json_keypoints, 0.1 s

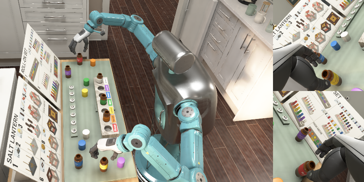R 585 -386 111, 6 2 -100, 94 34 6, 50, tips 15 14 124, 22 79 125, 4 80 125. L 530 347 111, 6 -3 -100, -94 35 -7, 50, tips 15 -15 124, 21 -79 126, 4 -80 125. Base. Camera 642 880 996, -25 -69 -68, -97 22 13
{"right": {"points": [577.6, -388.4, 230.6, 552.2, -397.7, 108.6, 617.6, -373.8, 113.1], "thumb": [14.7, 14.5, 124.4], "index": [21.6, 78.8, 125.1], "middle": [4.2, 79.8, 125.0]}, "left": {"points": [522.4, 350.0, 231.1, 497.6, 358.9, 109.0, 562.9, 334.7, 113.9], "thumb": [15.2, -14.6, 124.5], "index": [21.0, -79.1, 125.5], "middle": [4.3, -79.7, 125.4]}, "base": [0.0, 0.0, 0.000]}

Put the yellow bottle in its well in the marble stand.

{"right": {"points": [577.5, -388.3, 230.8, 552.1, -397.7, 108.8, 617.6, -373.7, 113.3], "thumb": [14.8, 14.5, 124.4], "index": [21.5, 78.9, 125.1], "middle": [4.3, 80.1, 124.9]}, "left": {"points": [522.4, 350.0, 229.1, 498.8, 358.5, 107.1, 561.6, 335.2, 111.8], "thumb": [15.2, -16.6, 124.5], "index": [21.0, -76.1, 125.6], "middle": [4.3, -76.7, 125.4]}, "base": [-0.1, -0.2, 0.000]}
